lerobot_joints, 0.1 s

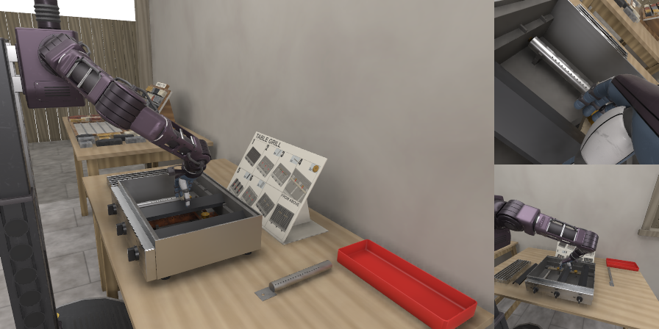R joints 37 71 -73 91 117 -51 -94, 348 -288 96, -1 1 -100, 1 100 1, 71, tips 13 -2 105, 18 81 105, 3 81 105, -10 81 102, -24 82 89. Torso joints 815. Base. Camera 3 -1243 537, 49 81 -31, 86 -51 3
{"j1.pos": 37.1, "j2.pos": 70.6, "j3.pos": -73.4, "j4.pos": 91.1, "j5.pos": 116.8, "j6.pos": -50.5, "j7.pos": -94.0, "grip.pos": 88, "thumb_x.pos": 12.9, "thumb_y.pos": -2.3, "thumb_z.pos": 104.7, "index_x.pos": 17.6, "index_y.pos": 80.8, "index_z.pos": 105.3, "middle_x.pos": 3.0, "middle_y.pos": 81.2, "middle_z.pos": 105.1, "ring_x.pos": -10.4, "ring_y.pos": 81.0, "ring_z.pos": 102.3, "little_x.pos": -23.5, "little_y.pos": 81.6, "little_z.pos": 89.1, "t1.pos": 814.9, "forward.pos": 0.0, "left.pos": 0.0, "turn_left.pos": 0.0}

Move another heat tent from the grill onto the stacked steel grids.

{"j1.pos": 35.0, "j2.pos": 67.9, "j3.pos": -73.4, "j4.pos": 86.9, "j5.pos": 117.2, "j6.pos": -49.3, "j7.pos": -97.1, "grip.pos": 88, "thumb_x.pos": 12.9, "thumb_y.pos": -2.9, "thumb_z.pos": 104.8, "index_x.pos": 17.6, "index_y.pos": 81.2, "index_z.pos": 105.4, "middle_x.pos": 3.0, "middle_y.pos": 81.7, "middle_z.pos": 105.1, "ring_x.pos": -10.4, "ring_y.pos": 80.9, "ring_z.pos": 102.2, "little_x.pos": -23.5, "little_y.pos": 81.1, "little_z.pos": 89.0, "t1.pos": 814.9, "forward.pos": 0.0, "left.pos": 0.0, "turn_left.pos": 0.0}
